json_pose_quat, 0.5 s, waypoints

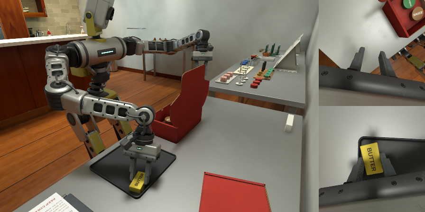R 576 -319 828, 9 -32 -94, -96 -28 0, 39. L 478 351 1011, 13 -23 -97, -77 -63 5, 35. Base. Camera 904 -662 1301, -53 74 -42, 82 57 -1
{"right": {"position": [0.576, -0.319, 0.828], "rotation": [0.103, 0.787, -0.593, 0.137], "gripper": 0.039}, "left": {"position": [0.478, 0.351, 1.011], "rotation": [0.076, 0.897, -0.421, 0.108], "gripper": 0.035}, "base": [0.000, 0.000, 0.000]}

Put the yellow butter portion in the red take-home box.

{"right": {"position": [0.545, -0.269, 0.906], "rotation": [0.085, 0.849, -0.500, 0.148], "gripper": 0.037}, "left": {"position": [0.478, 0.350, 1.012]}}
